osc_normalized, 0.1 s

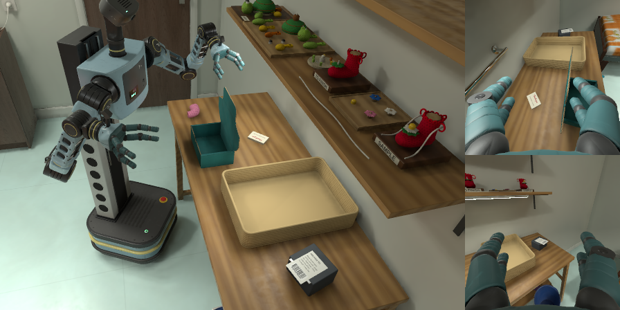R 382 -484 406, 99 -9 -7, -9 -100 -1, 112, tips 19 -66 131, 19 66 131, -19 66 131, -19 -66 131. L 476 207 339, 68 -54 -50, -68 -71 -16, 93, tips 19 54 132, 19 -55 132, -19 -55 132, -19 55 132. Base. Camera 783 -1213 1070, -14 75 -64, 97 24 7

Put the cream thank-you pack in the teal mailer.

[-0.001, 0.002, 0.001, 0.000, 0.000, 0.000, -1.00, 0.000, 0.000, 0.000, 0.000, 0.000, 0.000, 0.000, 0.000, 0.000, 0.000, 0.000, 0.000, 0.078, 0.028, -0.105, 0.015, 0.069, 0.066, -0.46, 0.000, -0.035, -0.002, 0.000, 0.051, 0.005, 0.000, 0.051, 0.005, 0.000, -0.051, 0.005, 0.000, 0.000, 0.000]
